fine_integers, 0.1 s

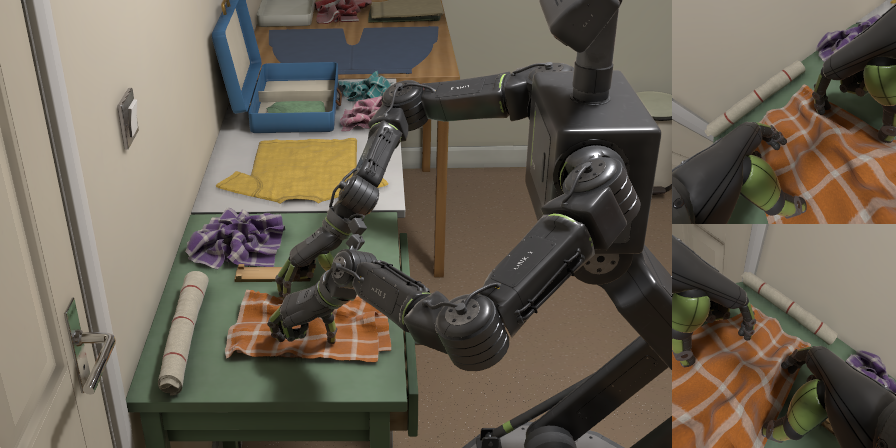R 530 -2 805, -1 17 -98, 99 17 2, 80, tips 15 -1 124, 24 94 125, 7 94 125, -10 40 66, -21 39 60. L 532 123 801, -2 -18 -98, -99 17 -1, 80, tips 15 1 124, 23 -94 125, 6 -94 126, -10 -40 66, -22 -39 60. Base. Camera 398 1498 1828, 4 -87 -50, -100 -3 -3
52972,-239,80529,-19388,-23066,-1858,7998,1508,-53,12401,2350,9450,12510,650,9441,12505,-995,4015,6640,-2103,3884,5966,53236,12343,80052,19360,-23017,1873,7961,1528,52,12418,2346,-9419,12523,647,-9400,12579,-997,-4039,6559,-2152,-3874,5968,0,0,0

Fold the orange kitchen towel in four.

52903,-177,79744,-19384,-23067,-1887,8028,1514,-42,12404,2348,9468,12507,645,9497,12477,-999,4022,6636,-2076,3876,5971,53162,12227,79216,19370,-23018,1887,7912,1535,42,12421,2342,-9438,12520,652,-9405,12574,-1004,-4034,6530,-2127,-3876,5971,-8,16,-3
